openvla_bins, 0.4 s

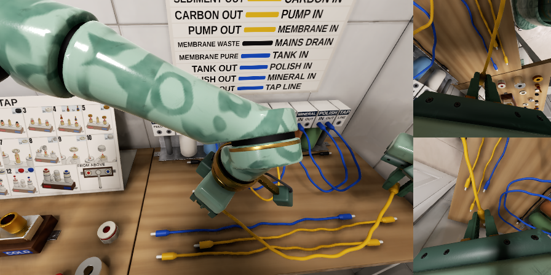R 414 108 388, 14 68 72, -67 -47 58, 13. L -1 122 363, -31 58 75, -57 53 -64, 13. Base. Head -5 39. Camera 489, 0 -78 -63

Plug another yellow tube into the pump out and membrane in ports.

68 88 136 128 85 94 1 130 87 138 130 169 161 1 128 128 128 128 128
